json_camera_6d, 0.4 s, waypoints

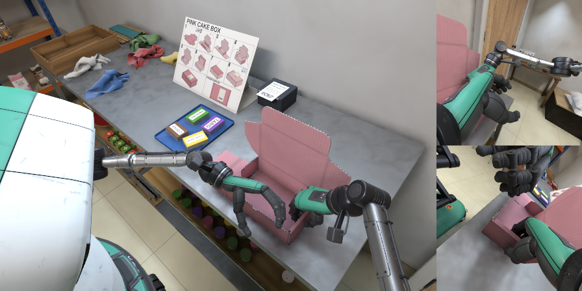R 228 204 726, 10 69 71, -77 -41 50, 7, tips 16 39 122, 21 61 124, 4 60 124, -12 61 120, -27 61 109. L 100 182 611, 28 93 -24, -93 33 19, 57, tips 15 -11 125, 21 -82 125, 4 -83 125, -12 -84 121, -28 -85 109. Base. Camera 1510, -10 -70 -71
{"right": {"position": [0.228, 0.204, 0.726], "rotation": [-0.636, 0.594, -0.493, -0.766, -0.406, 0.499], "gripper": 0.007, "thumb": [0.016, 0.039, 0.122], "index": [0.021, 0.061, 0.124], "middle": [0.004, 0.060, 0.124], "ring": [-0.012, 0.061, 0.120], "little": [-0.027, 0.061, 0.109]}, "left": {"position": [0.100, 0.182, 0.611], "rotation": [-0.254, -0.172, -0.952, -0.926, 0.328, 0.188], "gripper": 0.057, "thumb": [0.015, -0.011, 0.125], "index": [0.021, -0.082, 0.125], "middle": [0.004, -0.083, 0.125], "ring": [-0.012, -0.084, 0.121], "little": [-0.028, -0.085, 0.109]}, "base": [0.000, 0.000, 0.000]}

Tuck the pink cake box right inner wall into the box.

{"right": {"position": [0.228, 0.208, 0.732], "rotation": [-0.634, 0.592, -0.497, -0.767, -0.403, 0.499], "gripper": 0.000, "thumb": [0.018, 0.061, 0.111], "index": [0.020, 0.047, 0.119], "middle": [0.004, 0.055, 0.122], "ring": [-0.012, 0.061, 0.120], "little": [-0.027, 0.062, 0.109]}, "left": {"position": [0.159, 0.238, 0.593], "rotation": [-0.375, -0.204, -0.904, -0.918, 0.214, 0.332], "gripper": 0.058, "thumb": [0.015, -0.010, 0.125], "index": [0.021, -0.083, 0.125], "middle": [0.004, -0.083, 0.125], "ring": [-0.012, -0.084, 0.121], "little": [-0.028, -0.085, 0.109]}, "base": [0.000, 0.000, 0.000]}
